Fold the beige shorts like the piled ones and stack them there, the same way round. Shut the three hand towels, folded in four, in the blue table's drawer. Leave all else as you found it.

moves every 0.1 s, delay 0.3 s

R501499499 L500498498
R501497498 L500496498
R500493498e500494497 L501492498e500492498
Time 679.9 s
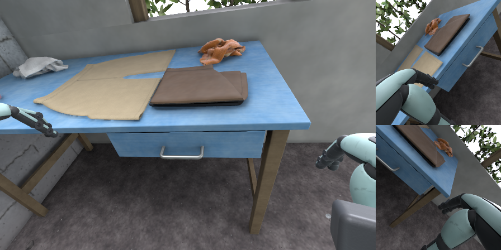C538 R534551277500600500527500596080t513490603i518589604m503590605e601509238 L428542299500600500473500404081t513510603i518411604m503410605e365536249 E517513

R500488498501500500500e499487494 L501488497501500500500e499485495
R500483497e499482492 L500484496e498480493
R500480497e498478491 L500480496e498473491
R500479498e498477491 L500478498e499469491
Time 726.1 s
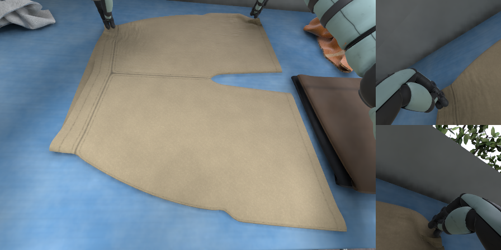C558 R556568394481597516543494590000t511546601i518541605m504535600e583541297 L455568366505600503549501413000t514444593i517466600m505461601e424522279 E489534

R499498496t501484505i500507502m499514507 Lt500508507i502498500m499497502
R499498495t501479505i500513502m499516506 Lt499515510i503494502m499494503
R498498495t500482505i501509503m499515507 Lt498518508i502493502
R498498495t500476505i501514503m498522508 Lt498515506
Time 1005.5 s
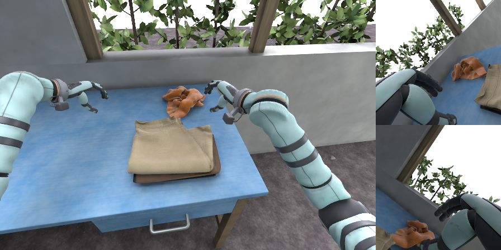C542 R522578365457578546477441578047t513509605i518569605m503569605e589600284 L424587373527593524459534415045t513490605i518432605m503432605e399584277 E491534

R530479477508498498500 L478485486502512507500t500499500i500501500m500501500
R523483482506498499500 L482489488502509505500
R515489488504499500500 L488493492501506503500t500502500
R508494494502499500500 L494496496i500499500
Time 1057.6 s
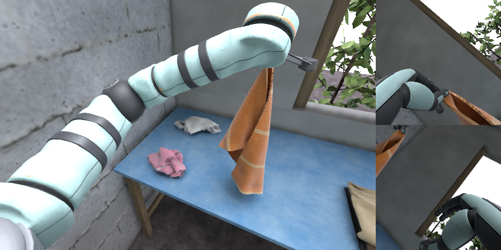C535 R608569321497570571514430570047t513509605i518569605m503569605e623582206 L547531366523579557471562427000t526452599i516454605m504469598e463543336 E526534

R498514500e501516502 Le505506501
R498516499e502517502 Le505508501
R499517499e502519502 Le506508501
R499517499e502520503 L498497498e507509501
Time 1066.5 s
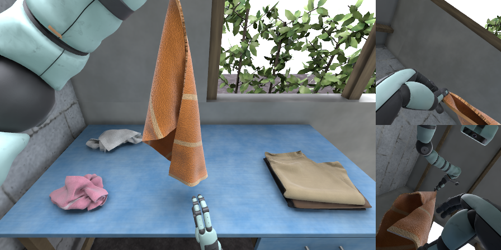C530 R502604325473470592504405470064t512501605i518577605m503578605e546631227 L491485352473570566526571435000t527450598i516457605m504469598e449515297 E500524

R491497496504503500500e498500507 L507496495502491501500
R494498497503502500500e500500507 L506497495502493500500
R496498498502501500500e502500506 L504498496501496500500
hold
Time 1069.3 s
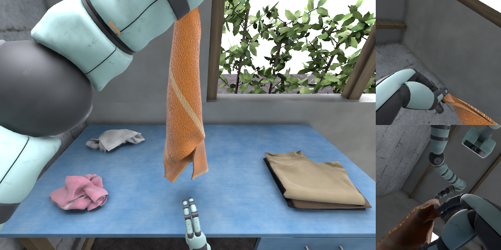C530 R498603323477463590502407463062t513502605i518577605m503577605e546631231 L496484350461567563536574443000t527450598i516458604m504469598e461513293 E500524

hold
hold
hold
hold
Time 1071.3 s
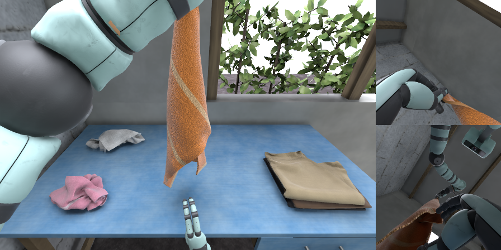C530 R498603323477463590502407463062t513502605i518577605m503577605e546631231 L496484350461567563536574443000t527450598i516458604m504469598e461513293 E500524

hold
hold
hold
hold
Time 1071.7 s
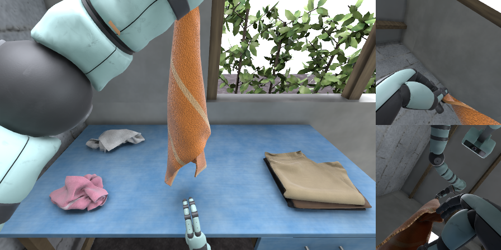C530 R498603323477463590502407463062t513502605i518577605m503577605e546631231 L496484350461567563536574443000t527450598i516458604m504469598e461513293 E500524

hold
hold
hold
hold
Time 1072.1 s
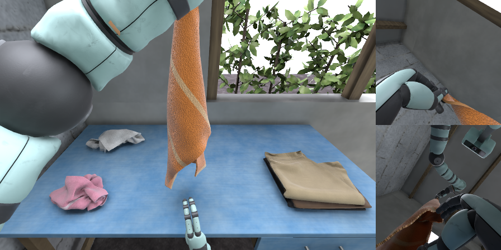C530 R498603323477463590502407463062t513502605i518577605m503577605e546631231 L496484350461567563536574443000t527450598i516458604m504469598e461513293 E500524

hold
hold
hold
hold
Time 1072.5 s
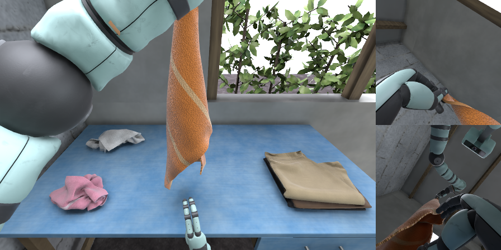C530 R498603323477463590502407463062t513502605i518577605m503577605e546631231 L496484350461567563536574443000t527450598i516458604m504469598e461513293 E500524

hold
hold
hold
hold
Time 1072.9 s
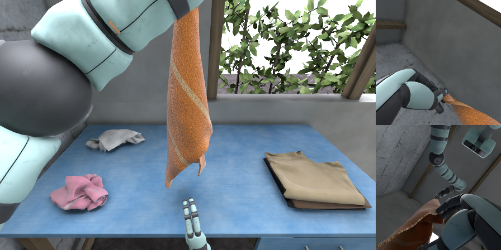C530 R498603323477463590502407463062t513502605i518577605m503577605e546631231 L496484350461567563536574443000t527450598i516458604m504469598e461513293 E500524

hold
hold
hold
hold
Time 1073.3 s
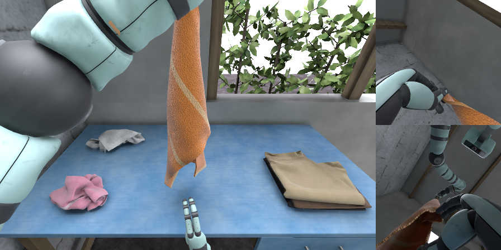C530 R498603323477463590502407463062t513502605i518577605m503577605e546631231 L496484350461567563536574443000t527450597i516458604m504469598e461513293 E500524

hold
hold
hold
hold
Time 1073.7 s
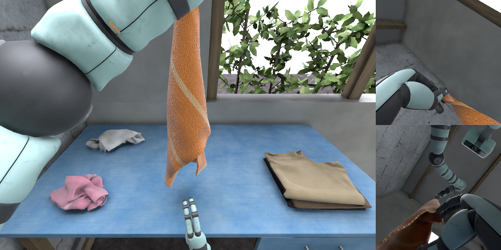C530 R498603323477463590502407463062t513502605i518577605m503577605e546631231 L496484350461567563536574443000t527450597i516458604m504469598e461513293 E500524

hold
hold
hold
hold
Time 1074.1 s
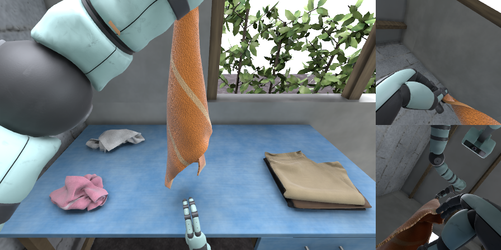C530 R498603323477463590502407463062t513502605i518577605m503577605e546631231 L496484350461567563536574443000t527450597i516458604m504469598e461513293 E500524

R501498501500499503500
R502498502500497507500t500499500i500501500m500501500e500499509
R503499504499496511500e502499513
R504499506498495514500e501498515
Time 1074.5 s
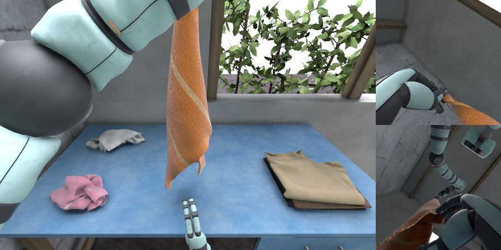C530 R498603323478463590504407463062t513502605i518577605m503577605e545631231 L496484350461567563536574443000t527450597i516458604m504469598e461513293 E500524

R505499507498494516500t500499500i500501500m500501500e500498516
R505498506499494516500t500499500i500501500m500501500e500497516
R504498506499494515500i500501500e500497515
R505498507498494515500t500498500i500502500m500502500e500497515
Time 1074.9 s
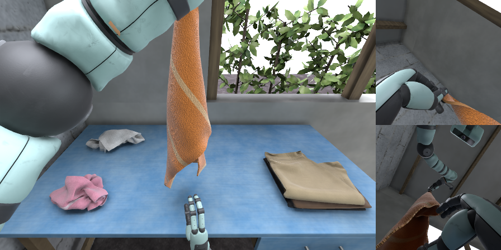C530 R500603326478460589526410466064t512501605i518578605m503578605e546630237 L496484350461567563536574443000t527450597i516458604m504469598e461513293 E500524

R505498506498494516500e500497515
R504498506498494516500e499496514
R504499506498494516500e499496514
R504498506498494515500t500499500i500501500m500501500e499496514
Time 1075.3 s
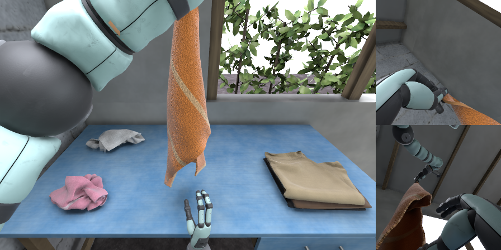C530 R502602329480457588550418471068t512499605i518580605m503580605e546629244 L496484350461567563536574443000t527450597i516458604m504469598e461513293 E500524

R504498507498494515500e500496514
R505498506499494516500t500499500i500502500m500502500e500495514
R505498506499494516500e501495514
R505498506498494515500t500499500e501495514
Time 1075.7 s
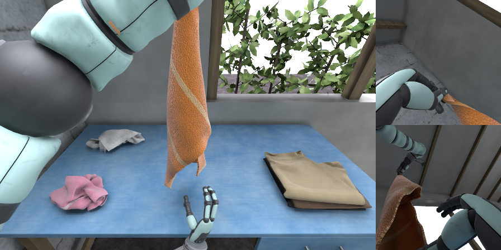C530 R504602333482454587570432479070t512498605i518580605m503580605e547627250 L496484350461567563536574443000t527450597i516458604m504469598e461513293 E500524

R504498506498494515500e502495513
R504498506498494516500t500498500i500501500m500501500e501495513
R504498506498494516500e500496510
R505498507498494515500m500502500
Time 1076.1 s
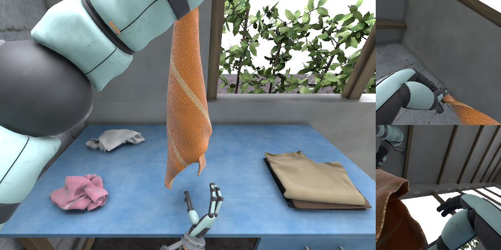C530 R507602336485452586586451487072t512497604i518582605m503582605e547625255 L496484350461567563536574443000t527450597i516458604m504469598e461513293 E500524

R505498507498494515500
R504498506499494515500i500501500
R503498504499496512500
R502498502499498508500
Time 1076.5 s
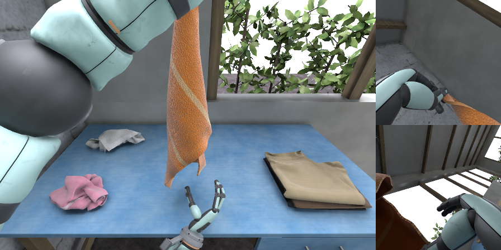C530 R509602339489451586596473497075t512495604i518583605m503583605e547624258 L496484350461567563536574443000t527450597i516458604m504469598e461513293 E500524

hold
hold
R498494505499501500500t500501500i500498500m500499500
R496488512499502501500t500503500i500496500m500497500e493490516
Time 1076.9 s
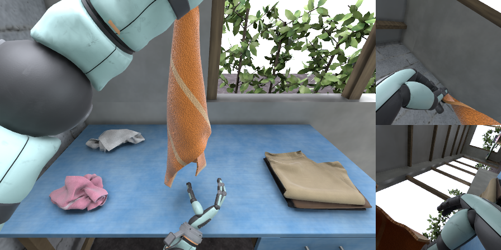C530 R510602341492450586599486502076t512495604i518584605m503584605e547623259 L496484350461567563536574443000t527450597i516458604m504469598e461513293 E500524

R495485517499504502500t501505501i500496501m500498500e490484524
R494484519499506502500t501518501i499489501m500493500e486482525
R495486515498507502500t500504500i500496500m500495500e485484521
R496489510498506502500t500506500i500495500m500497500e486486515
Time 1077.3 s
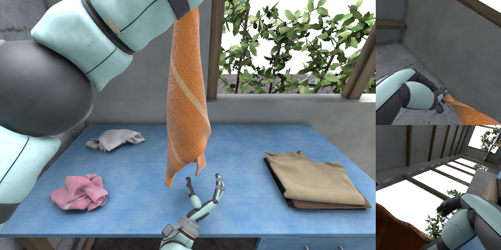C530 R509598346495451587599487498071t512498605i518581605m503582605e544620265 L496484350461567563536574443000t527450597i516458604m504469598e461513293 E500524

R497492505499504502500t501517498i500487499m500492500e490490509
R499496500499503501500t500500499i500497499m500495500e495494506
Rt500500499i500497499m500495500
Rt499499500i500497500m500495500
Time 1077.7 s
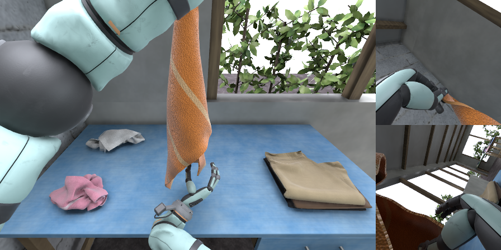C530 R508594351505453588599491490053t513508605i518573606m503576605e539614272 L496484350461567563536574443000t527450597i516458604m504469598e461513293 E500524

Rm500495500
R500498499m500495500
Rt500504500i500495500m500495500
Rt500504500i500495500m500495500
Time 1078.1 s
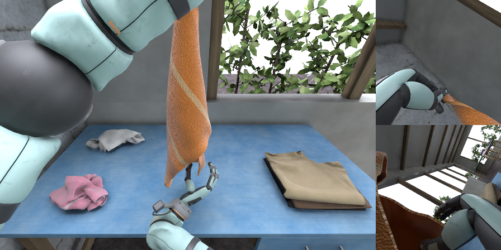C530 R508594351506453588599491488043t513512605i518566605m503569605e538613272 L496484350461567563536574443000t527450597i516458604m504469598e461513293 E500524

Rt500504500i500495500m500495500
R500498498t500504500i500495500m500495500
Rt500505500i500495500m500495500
Rt500505500i500495500m500495500
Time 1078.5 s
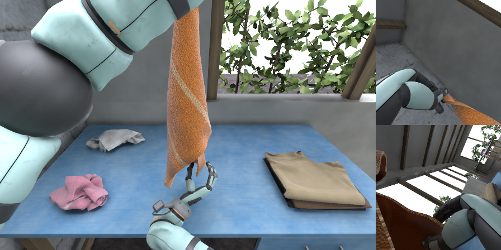C530 R508594351506453588599491488033t513516605i518560605m503564605e538613272 L496484350461567563536574443000t527450597i516458604m504469598e461513293 E500524

Rt500505500i500495500m500495500
Rt500505500i500495500m500495500
R500498499t500505500i500495500m500495500
Rt500505500i500495500m500495500
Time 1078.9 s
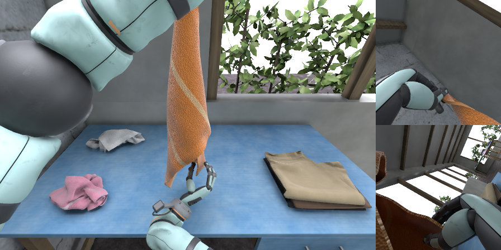C530 R508594351506453588599491488022t513521605i518555605m503558605e538614272 L496484350461567563536574443000t527450597i516458604m504469598e461513293 E500524

Rt500506500i500494500m500495500
Rt500506500i500494500m500495500
Rt500506500i500494500m500495500
Rt500506499i500494499m500495500
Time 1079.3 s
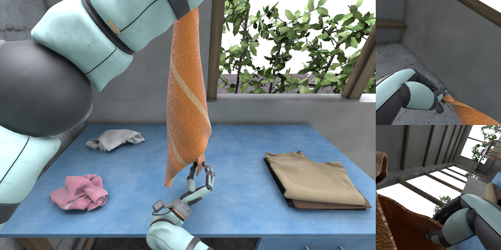C530 R508594351506453588599491488011t513527605i518549606m503552605e538614272 L496484350461567563536574443000t527450597i516458604m504469598e461513293 E500524

Rt500506500i500494499m500495500
Rt500507499i500494498m500495500
Rt500507499i500494498m500495500
Rt500505499i500497499m500494500
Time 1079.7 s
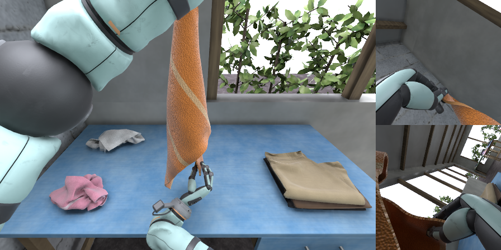C530 R508594351506453588599491488001t513531605i518544606m503546605e538614272 L496484350461567563536574443000t527450597i516458604m504469598e461513293 E500524

Rt500503499m500494500
Rt502522492i498487495m501494497
Rt504537481i496476488m501489492
Rt506546470i495470482m502486489
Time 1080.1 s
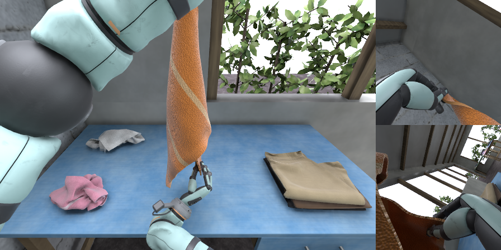C530 R508594351506453588599491488000t513531606i519544606m503542607e538614272 L496484350461567563536574443000t527450597i516458604m504469598e461513293 E500524

Rt506546470i494471481m501484489
hold
hold
Rt506544471
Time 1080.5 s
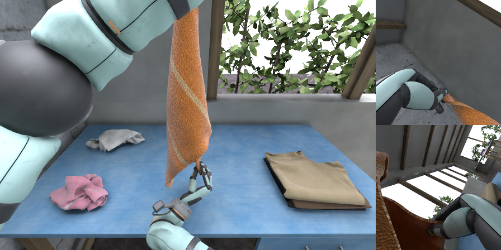C530 R508594351506453588599491488000t513535605i518542605m503541605e538614272 L496484350461567563536574443000t527450597i516458604m504469598e461513293 E500524

hold
hold
hold
hold
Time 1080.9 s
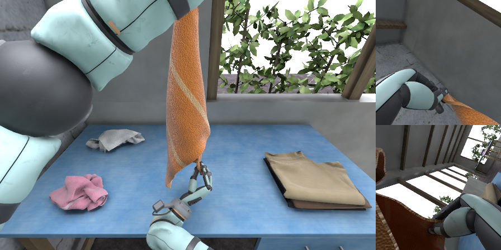C530 R508594351506453588599491488000t513536605i519543606m503541605e538614272 L496484350461567563536574443000t527450598i516458604m504469598e461513293 E500524

hold
hold
hold
hold
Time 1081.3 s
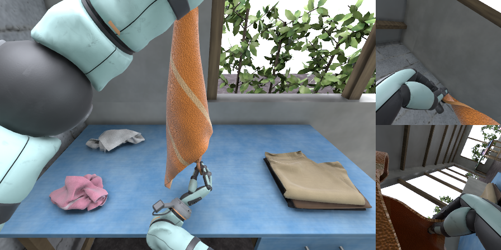C530 R508594351506453588599491488000t513536605i519543606m503541605e538614272 L496484350461567563536574443000t527450598i516458604m504469598e461513293 E500524

hold
hold
hold
hold
hold
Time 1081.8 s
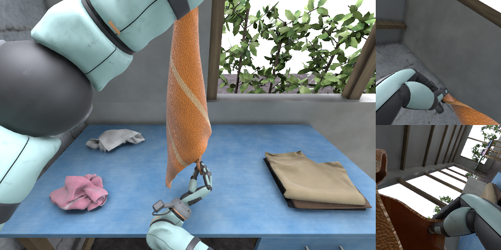C530 R508594351506453588599491488000t513536605i519543606m503541605e538614272 L496484350461567563536574443000t527450598i516458604m504469598e461513293 E500524

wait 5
R504497500499499498500
R508495501498499495500e517501505 L499499497501501500500
R512494501498498492500e527500508 L500499497501502500500
R515493502497497490500i495470481e532501506 L499500498501503500500
R516493503496497489500 L499500498501503500500
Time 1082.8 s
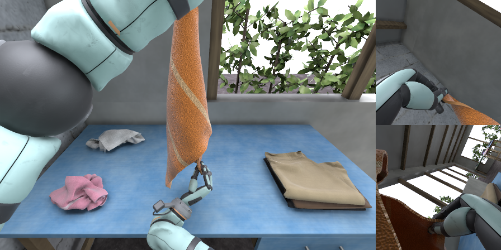C530 R509593351504454589599488489000t513536605i519543606m503541605e542614273 L496484350461567563535574443000t527450598i516458604m504469598e461513293 E500524

R516493503496497489500 L498500498501503500500
R515493502496497489500 L497500498501503499500
R515492501497496488500 L497501498501503499500
R515492502497496488500 L497502499501503500500
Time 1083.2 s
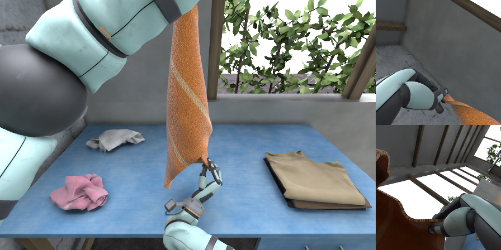C530 R515591353494460591596473494000t513536605i519543606m503541605e556615274 L495484350464566566533575443000t527450598i516458604m504469598e457514294 E500524

R514493502496497489500 L497502499501503500500
R513492502496497489500 L496502498502503500500
R513492502497497489500m502485491 L496502498502503500500
R513493501497497488500 L496502499501502499500
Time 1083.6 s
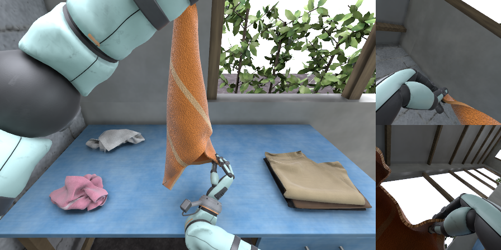C530 R521589354482468593590456502000t513536605i519543606m503541605e570613274 L494485350467565569531576443000t527450597i516458604m504469598e454516296 E500524

R512493501496497488500 L495503499501502499500
R512492501496497489500 L495503499501503500500
R512492501497497489500 L495503499501503500500
R511492501497497489500 L495504498501503500500
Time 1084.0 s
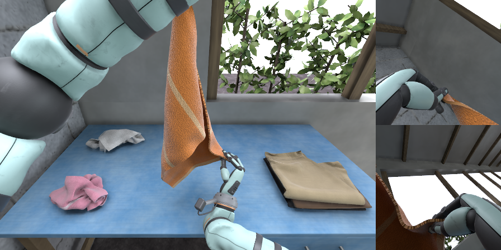C530 R527586355473477594581441509000t513537605i519543606m503541605e583609273 L493487351471563572529577444000t527450597i516458604m504469598e450518298 E500524

R510492501496497489500 L495504499501503500500t493479484e487502502
R510492501496497488500 L494503499501504499500
R509492500496497488500 L493504498502505499500
R509492500496497489500 L491506499502505499500
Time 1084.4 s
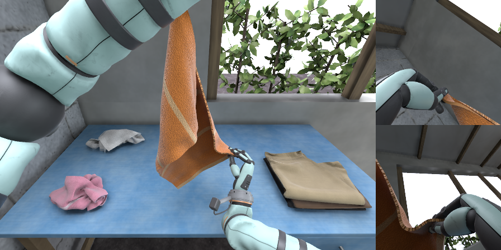C530 R532584356466488593569430516000t513537605i519543606m503541605e594603273 L491489351474562574526578444000t527450597i516458604m504469598e445520300 E500524

R509492500496496489500 L490508500502506499500
R509492500496496488500 L488511500502506499500
R509492500496497488500m502485491 L486512500502506499500
R509492500496497489500 L484514501502506498500
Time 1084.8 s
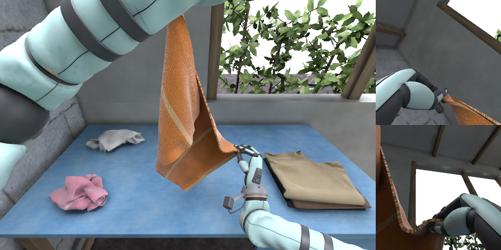C530 R537582357460501592555420524000t513537605i519543606m503541605e604594272 L489492352481560578523580444000t527450597i516458604m504469598e437523301 E500524

R508492500496497489500 L483515501502506498500
R507492500496497488500 L482516501502507499500
R507492500496497488500 L482517501502507499500
R507492500496497489500 L481518501502506499500e466513493
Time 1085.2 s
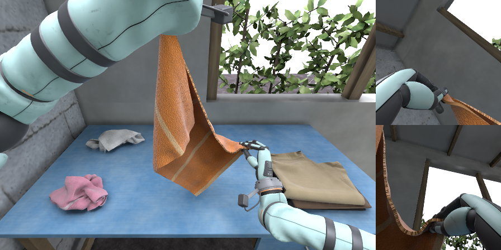C530 R540580357457513590541414532000t513537605i519543606m503541605e610586270 L484498352488558581520581445000t527449597i516458604m504469598e428528302 E500524

R506492500496497489500 L481519501502506499500
R506493500496497488500 L482519501502506499500
R505493499496496488500 L482518501502506499500
R503493499496496489500 L483519500502507498500
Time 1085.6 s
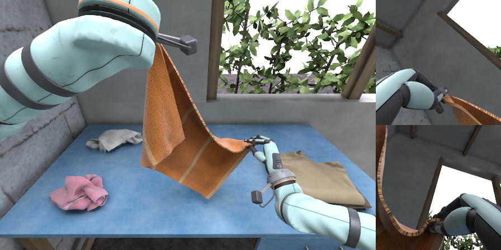C530 R544577358457527586522411540000t513538605i519543606m503541605e618573268 L476507354498554584515583446000t527449597i516458604m504469598e411535299 E500524

R503493499496497490500 L485519500502507498500
R502494499498498493500 L486518500501506499500
R502495499 L486518500501505499500t492480485
R501495499 L486519500501505499500e478511484
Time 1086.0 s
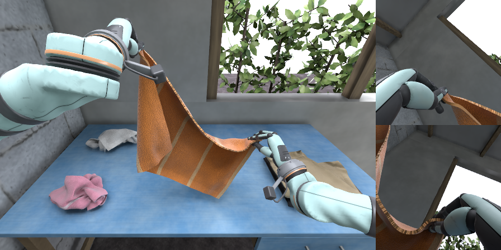C530 R546575358458539582507411545000t513538605i519543606m503541605e620565266 L470515355507552585512584448000t527449597i516458604m504469598e401541296 E500524

R501495499 L487519501501505499500e478509483
R501495498 L487519500501505499500
R502496498 L487520500501505499500
R502495499 L487521500501505499500
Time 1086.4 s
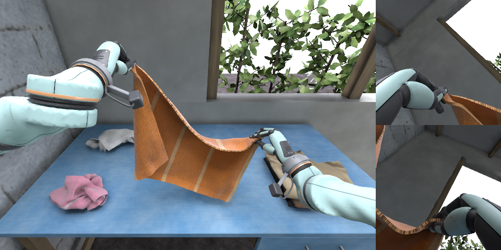C530 R547574358459543580500412547000t513538605i519543606m503541605e621561265 L463525356516550585508585449000t527448597i516459604m504469598e388548288 E500524

R501496499 L487521501501505499500i499524485
R500496498 L487521501501505499500
R501496498 L488521500501505499500t492484488
R501496498 L488522500501505499500t492491494i499513491e489509484
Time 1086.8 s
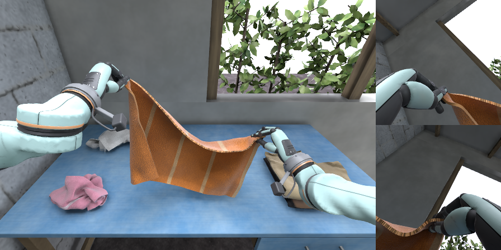C530 R548573358459543580501412547000t513538605i519543606m503541605e622560265 L458535356523548585506586449000t528447596i516460604m504469598e381553280 E500524

R501496498 L488523500501505499500e491509485
R501496498 L488523500501505499500e491511485
R501496498 L488524500501505498500t491490492e492513486
L488524500501505498500t491490492e494514487
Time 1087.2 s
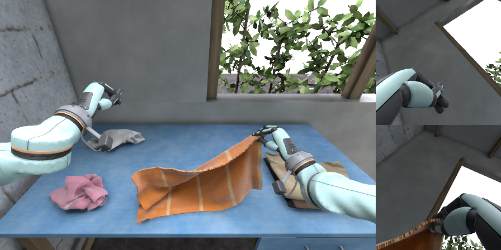C530 R549572358459543580501412547000t513538605i519543606m503541605e622560264 L453545357530546583503587451000t527441592i516468599m504469598e375558273 E500524

R500497498 L489524500501505499500e495516488
R500497498 L489524500502505499500t490496497i499509495m500499501e496517488
R501497498 L489524500501504499500t489502501i499505498m500496502
R501497498 L492518500501503499500t488508504i499500501m500494503
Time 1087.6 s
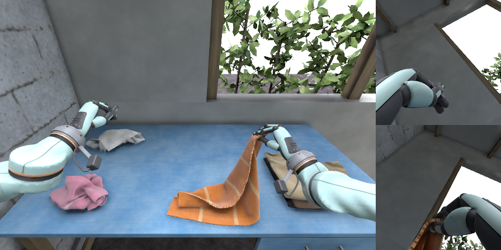C530 R549571357459543580500412547000t513538605i519543606m503541605e623559264 L448556358538544581501587452000t528440591i516468599m504469598e372563266 E500524

R500498498 L495511500501502499500t487513507i500496503m500493504
L498505499t487519509i500492504m499492504
Lt489518509i500493503
Lt489516509i500495501
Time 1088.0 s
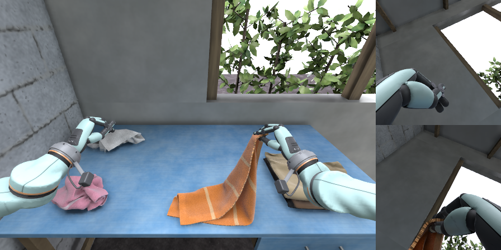C530 R549570357459543580500412547000t513538605i519543606m503541605e623558264 L444566358543542580500588453000t527445593i516465602m504465601e371570263 E500524

Lt490515509i499495500m500499501
Lt490515509i499496500
Li499496499
Lt491511507i499495499
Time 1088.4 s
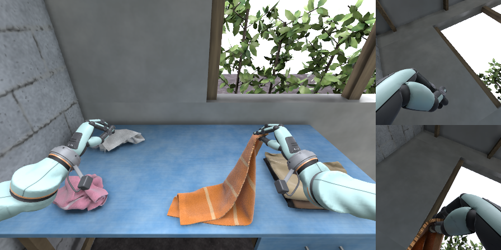C530 R549570357459543580501412547000t513538605i519543606m503541605e623558264 L444567358543542580500588453000t526449596i516461604m503458604e371571262 E500524

Lt492509505i499496498
hold
Li498496501
Lt494506502
